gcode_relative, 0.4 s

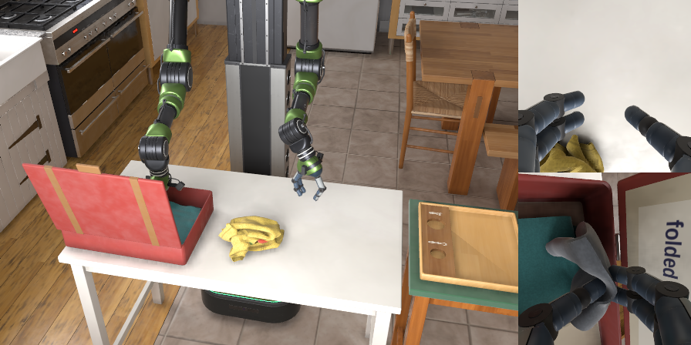R 646 -157 136, 53 0 -85, 85 -1 53, 0, tips 0 -7 142, 12 11 146, -12 10 145. L 362 287 98, 0 0 -100, 42 91 0, 40, tips 0 29 145, 12 -28 146, -12 -28 146. Base. Camera 1903 487 1232, -81 -20 -56, -23 97 -1

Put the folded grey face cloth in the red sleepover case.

T1 G91 G1 X-27.6 Y-0.2 Z-14.2 A0.0 B0.0 C0.0 S0.6
T2 G91 G1 X0.0 Y0.0 Z0.0 A0.0 B0.0 C0.0 S40.2
